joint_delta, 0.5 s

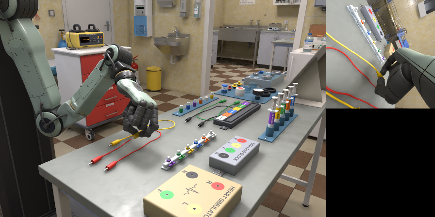R joints -34 7 132 -39 -103 -3, 514 125 45, 14 -43 -89, 99 13 9, 0, tips 22 46 128, 24 73 130, 8 54 76, -14 51 68. Torso joints 498. Base. Camera 1053 -318 375, -66 68 -33, 72 70 1

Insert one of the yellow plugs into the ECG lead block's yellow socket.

R492562446482534756501t501508496i501492497m500501500r500501500 B500500500
